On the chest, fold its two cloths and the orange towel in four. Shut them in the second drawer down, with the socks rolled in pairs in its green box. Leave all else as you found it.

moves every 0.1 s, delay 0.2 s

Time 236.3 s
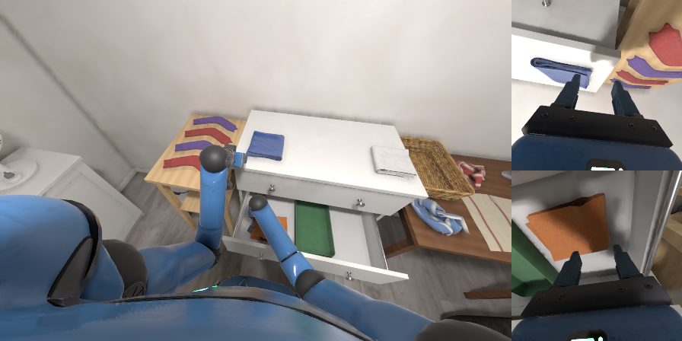C552 R506710339503598517402500520059e542650259 L482627367515572568402502520058e460650283 E511552

R530470495505500498500
R534471493505500499500
R537472492505500499500
R539473492505500498500
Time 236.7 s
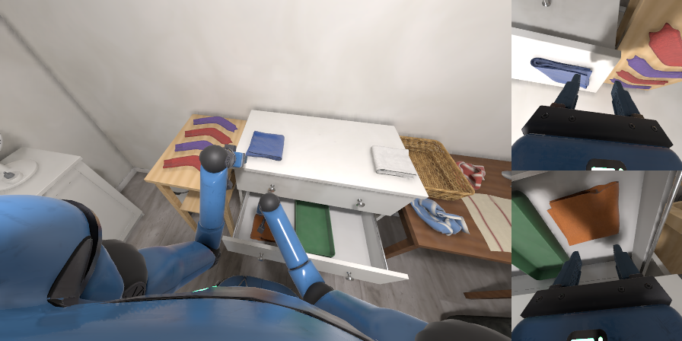C552 R517696336504597524402499519059e547652252 L482627367515572568402502520058e460650283 E511552

R538474493505500498500
R537474493505500498500
R536474493506500498500
R535474494507500498497
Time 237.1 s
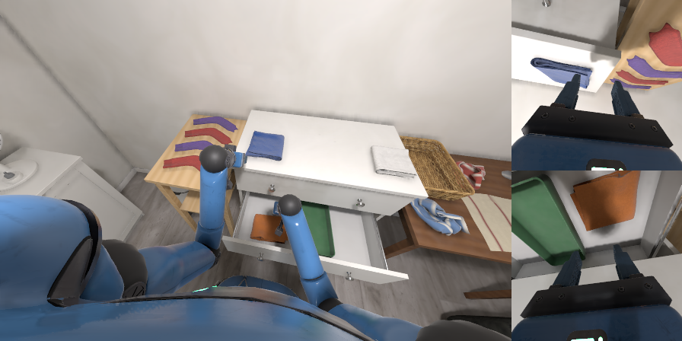C552 R536682333506594533402500519059e554654242 L482627367515572568402502520058e460650283 E511552

R535475495506501498500
R536476495506501498500
R536476495507500498500
R536476495507500498500
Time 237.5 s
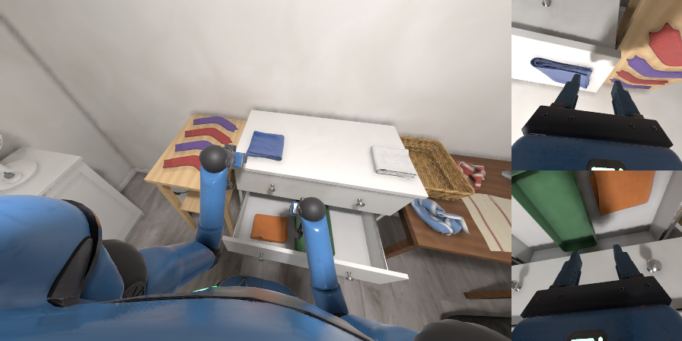C552 R552671331508590542402500519056e556655236 L482627367515572568402502520058e460650283 E511552

R537476495507500498500
R536478495506501498500
R529482496505501499500
R521487498504500499500
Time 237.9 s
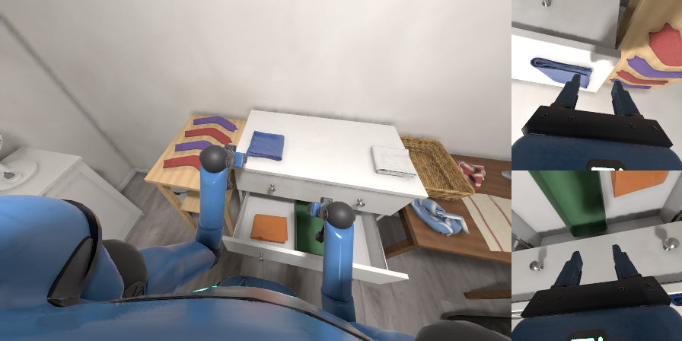C552 R568660328510585551402500519056e556655232 L482627367515572568402502520058e460650283 E511552

R511494499
hold
hold
hold
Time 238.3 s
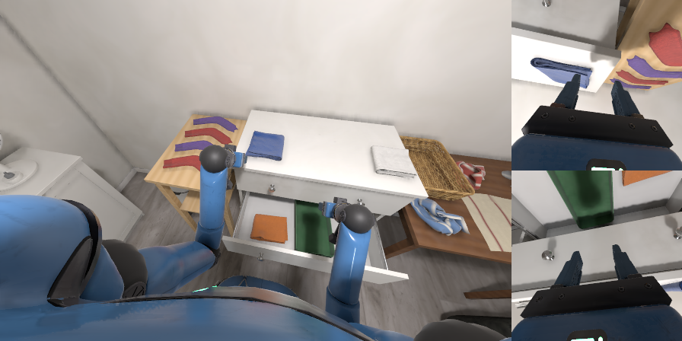C552 R574657328510583554402500519056e556655232 L482627367515572568402502520058e460650283 E511552

hold
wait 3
R499498500 L500498500
R499492500e500493500 L500493500e500493500
R500485500e500485499 L500485500e500485499
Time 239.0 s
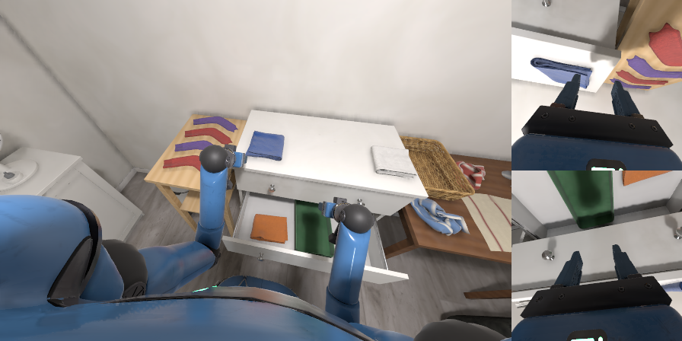C552 R574657328511583554402500519056e556655232 L482627367515572568402502520058e460650283 E511552

R500479500e500480500 L500479499e500480500
R500475499e501480503 L500475499e501478504
R500475500e501480503 L500475500e501478504
R500478500e500480501 L500478500e501479502
